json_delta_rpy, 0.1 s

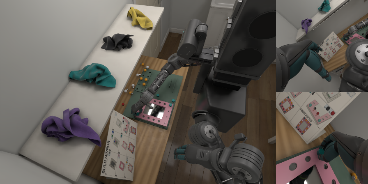R 484 65 57, -1 -1 -100, 80 60 -1, 17, tips 14 31 124, 24 64 125, 6 62 125, -10 42 56. L 72 374 574, 0 0 -100, -100 0 0, 96, tips 15 12 123, 21 -106 124, 4 -106 125, -13 -107 122. Base. Camera 159 537 1250, 28 -47 -84, -93 -36 -11

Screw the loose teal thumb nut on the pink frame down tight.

{"right": {"position": {"x": 0.3, "y": 0.4, "z": -0.1}, "rotation": {"roll": 0.1, "pitch": -0.1, "yaw": -11.6}, "grip": 0.02}}
